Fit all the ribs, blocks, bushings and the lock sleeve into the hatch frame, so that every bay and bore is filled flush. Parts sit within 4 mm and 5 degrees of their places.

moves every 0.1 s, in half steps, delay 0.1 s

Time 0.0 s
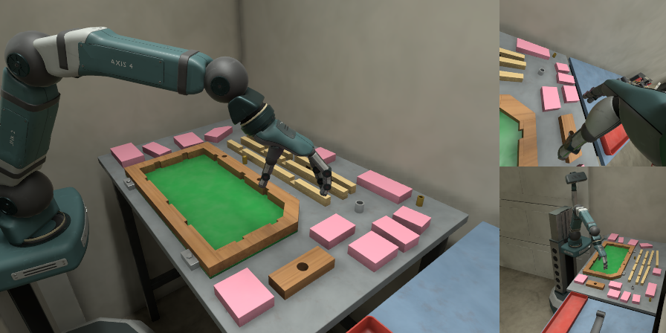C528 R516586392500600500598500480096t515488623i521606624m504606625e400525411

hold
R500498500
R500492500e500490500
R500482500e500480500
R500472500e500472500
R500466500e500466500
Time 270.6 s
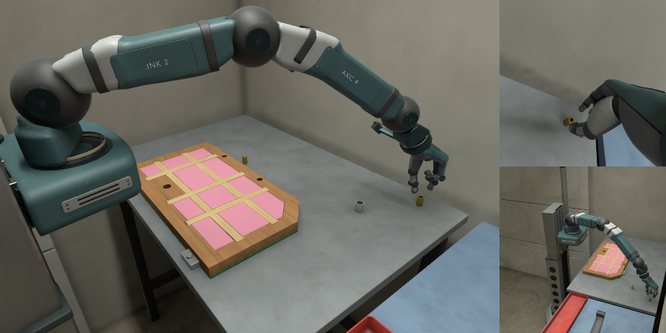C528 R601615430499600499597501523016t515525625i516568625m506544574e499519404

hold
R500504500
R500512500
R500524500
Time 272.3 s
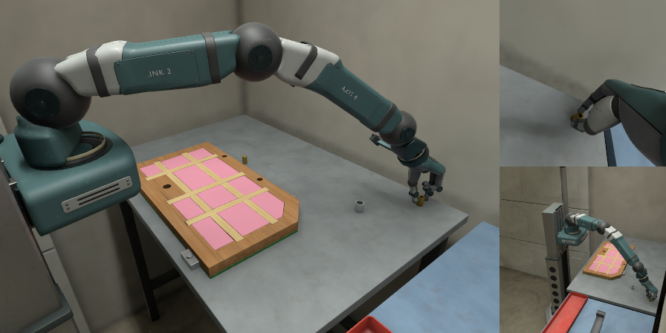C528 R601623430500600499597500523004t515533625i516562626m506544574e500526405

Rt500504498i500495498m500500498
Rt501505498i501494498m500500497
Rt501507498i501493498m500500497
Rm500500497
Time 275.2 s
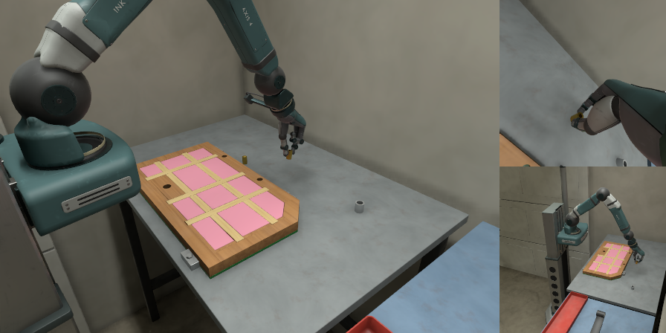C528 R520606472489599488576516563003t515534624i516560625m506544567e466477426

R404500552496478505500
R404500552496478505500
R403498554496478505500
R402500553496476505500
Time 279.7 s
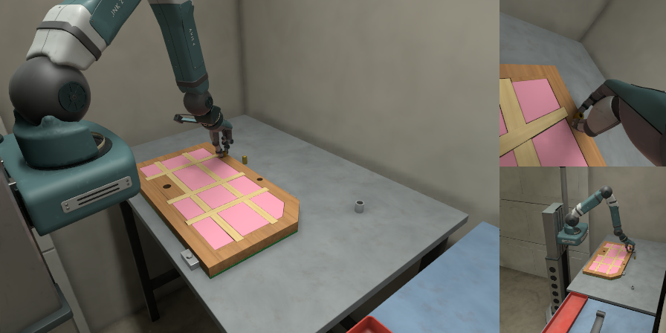C528 R472618496502600500546499589005t515533624i516563625m506544567e449481445

Rt499494501
R499504497i499504501
Rt499493502i499501501
Ri500499500
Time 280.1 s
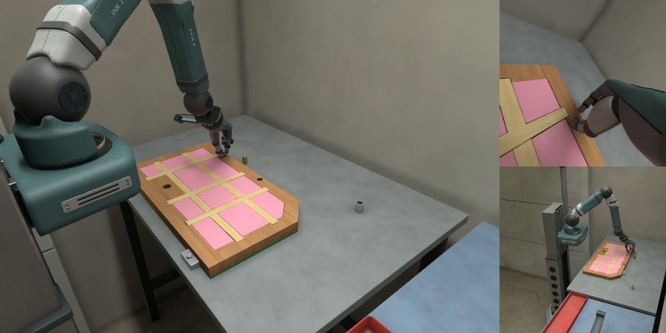C528 R472618496502600500546499589008t515532624i515567625m506544566e449481445

Rt499493502i500497500
Rt499493501
Rt500493501
R501502498t500487501i500503500m500500502
R503492499t500487501m500501504
R514480502500502500500t500489500
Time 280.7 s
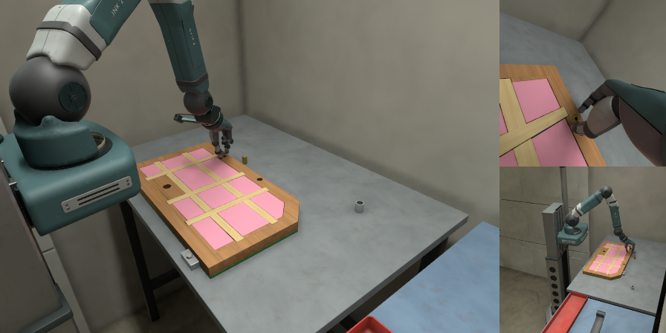C528 R473617496502600500546499589015t515525625i515567626m506544567e449481445

R536466504500506500500t500500499m500501503
R558464508500510500500t500505500m500500502
R578478513499514502500t500506500m500500502
R584494514499514502500t500504500m500500502
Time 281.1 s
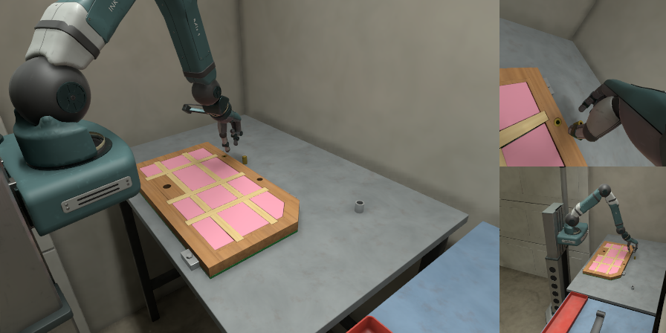C528 R482611497502600500551499586019t515522625i515569626m506545571e450478441

R571500509500512500500m500500502
R551500504500508500500
R526500501
R509500500m500499501
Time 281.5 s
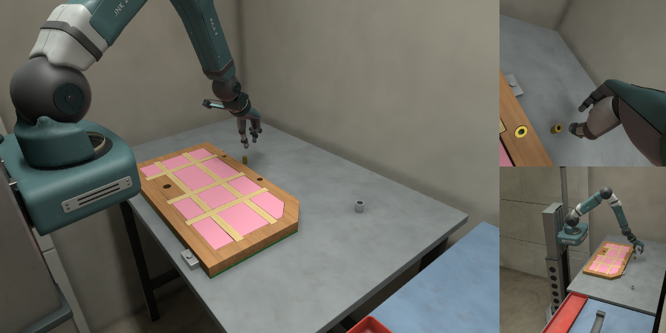C528 R495611499501600499558500582017t515525625i515569626m506544573e456480440

hold
hold
hold
B500500508
B500500524
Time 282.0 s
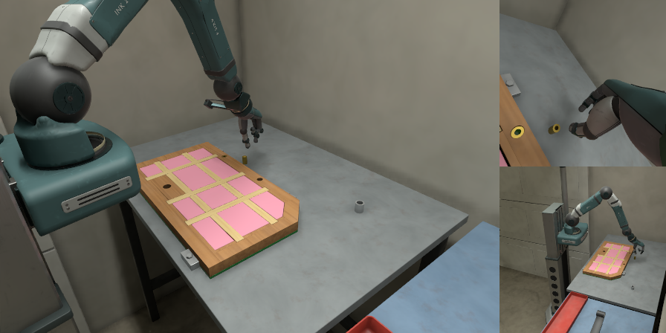C528 R495611500501600499558500582016t515525625i515569626m506543574e456481440

B500500542
R497500501 B500500554
B500500559
B500500555
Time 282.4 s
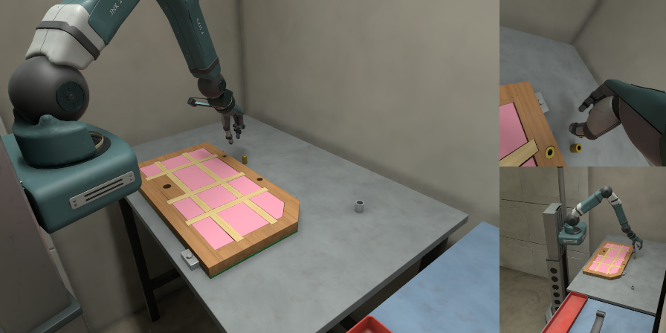C528 R478611511501600499546500589016t515525625i515569626m506543574e449481445

B500500544
B500500527
B498500508
R503500499 B488500495
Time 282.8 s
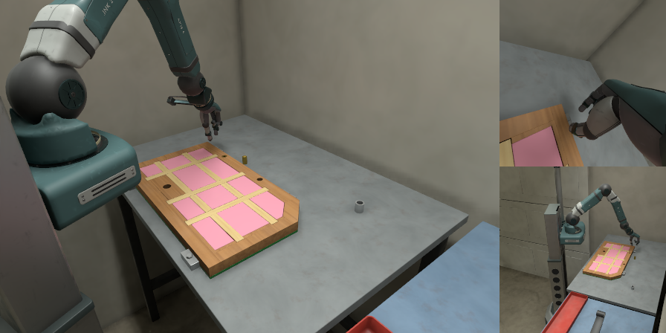C528 R462611518501600499536500593016t515525625i515569626m506543574e439481451

B473500488
B459501484
B449501480
B444501480
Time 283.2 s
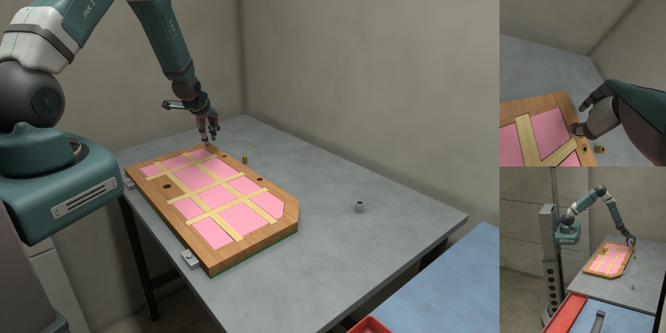C528 R461611504501600499540500592016t515525625i515569626m506543574e435481441

R500500500 B444501480
B450501482
B461501486
B474500491
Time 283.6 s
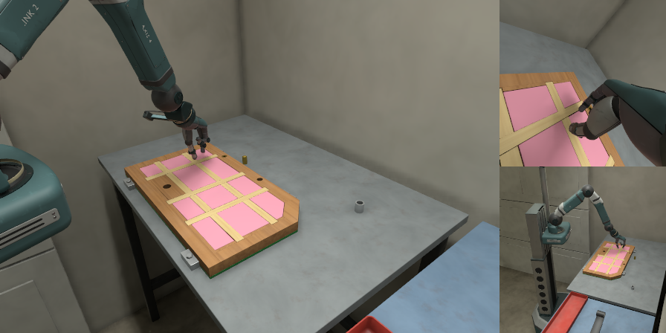C528 R454610482501600500545500589016t515525625i515569626m506543574e425481420

hold
hold
hold
hold
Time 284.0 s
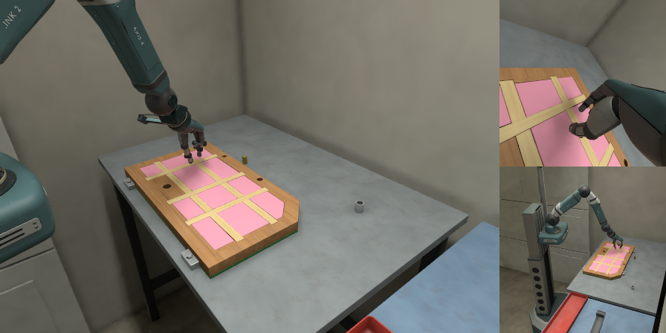C528 R453611478501600499546500589016t515525625i515569626m506543574e422481414

hold
hold
hold
R505500503
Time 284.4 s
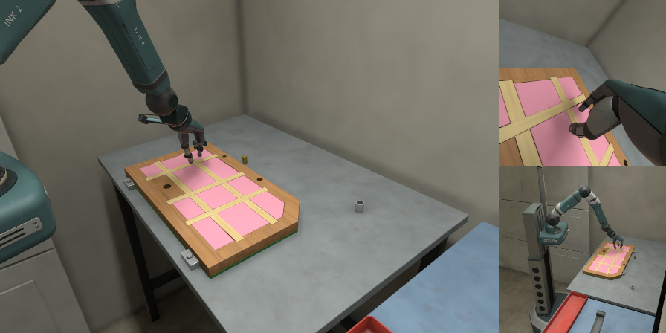C528 R453611478501600499546500589016t515525625i515569626m506543574e422481414

R514500507500502500500
R540500519500506500500
R564500533500508500500
R586500543500510500500
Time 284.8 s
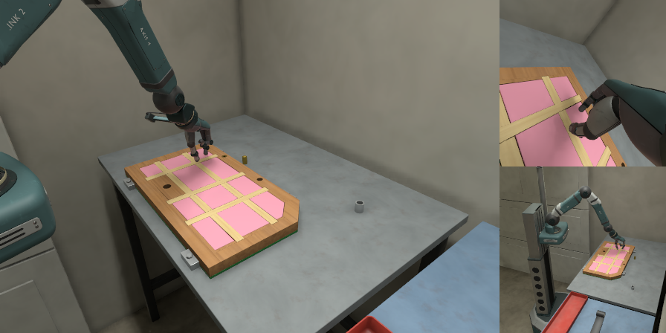C528 R459611481501600499548500588016t515525625i515569626m506543574e424482414

R600500550500510500500
R602502551500510500500
R595506547501510498500
R574516535
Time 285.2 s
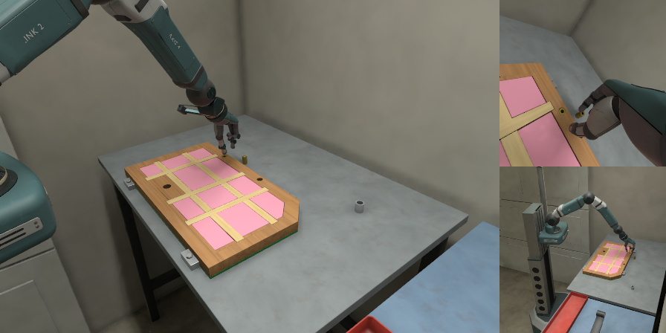C528 R480611492501600498555501584016t515525625i515569626m506543574e432492417

R549524523501504498500
R526518510
R510508503
hold
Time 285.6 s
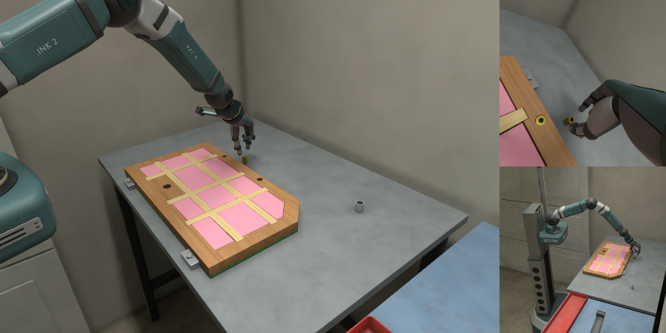C528 R489615497501600498557501582016t515525625i515569626m506543574e437502419

R500500500
hold
hold
R500504500
R500510500
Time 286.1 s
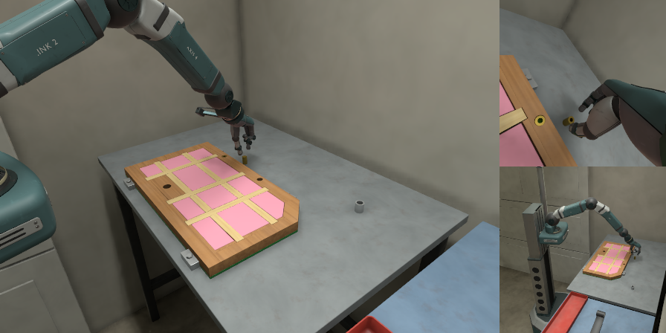C528 R489615497501600499557500582016t515525625i515569626m506543574e437502419

R500522500
R498530499
R498530499
R499522502
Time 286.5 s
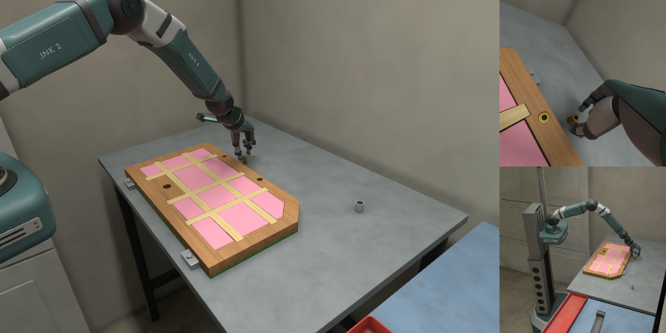C528 R489620497501600499557500582016t515525625i515569626m506543574e438505420

hold
R500502500
Rt500505500i500494500
hold
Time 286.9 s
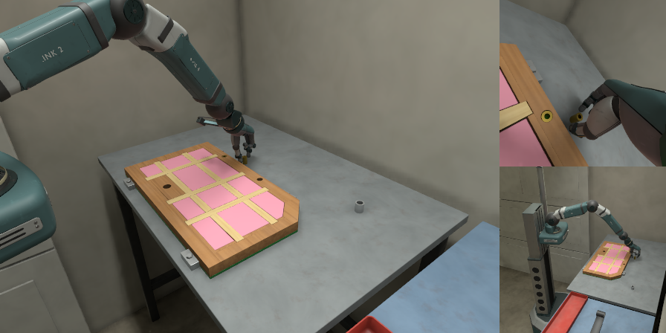C528 R489622497501600499557500582016t515525625i515568626m506543574e438507421

Rt500505500i500493500
Rt500505500i500493500
Rt500504500i501493500
Rt500505500i501493500
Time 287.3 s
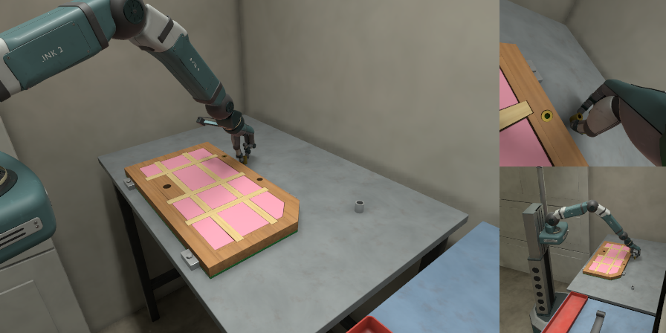C528 R489622497501600499557500582006t515531625i515560626m506543574e438507421

Rt500502499i501496499
Rt500506498i501493497m500500498
Ri501494497m500500497
Rt501509498i501493498m500500497
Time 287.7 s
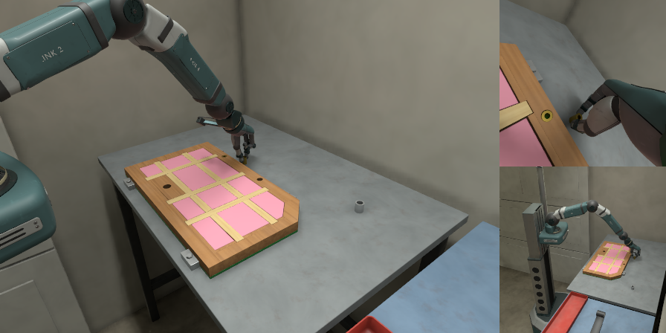C528 R489622497501600499557500582004t515531625i516557626m506543573e438507421

Rt501508498m500500497
hold
Ri501492498m500500497
R500498500
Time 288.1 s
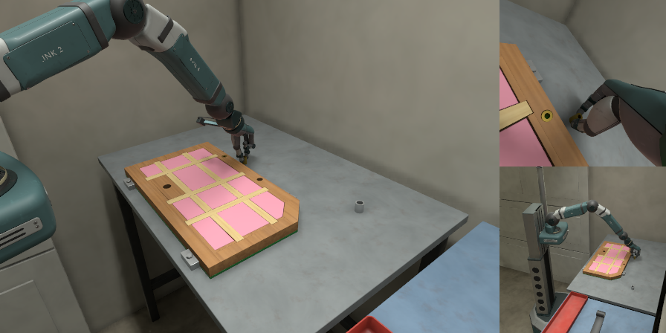C528 R489622497501600499557500582004t515532624i516558626m506544570e438507421

R500490500
R501480498m500500498
R502458496500502500500
R504440491499502502500
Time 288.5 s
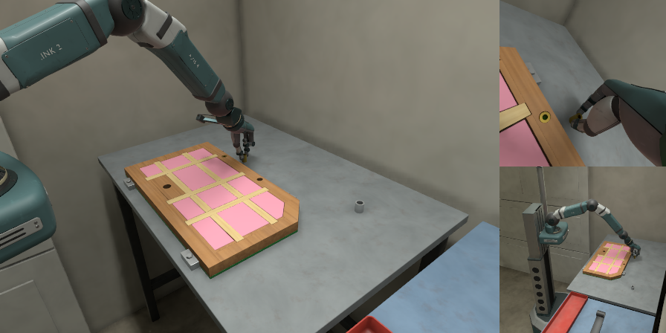C528 R489619497501600499557500582004t515532624i516558626m507544567e438506421

R508446473496504503500
R515464454493506505500
R525482434489510508500
R530494419486512511500
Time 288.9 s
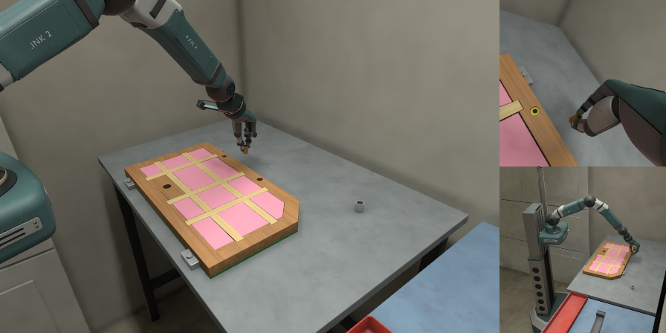C528 R491609489498600495560505580004t515532624i516558626m507544566e437496416

R531500413485512513500
R531500413486512511500
R530502414486512511500
R529502421488512512500
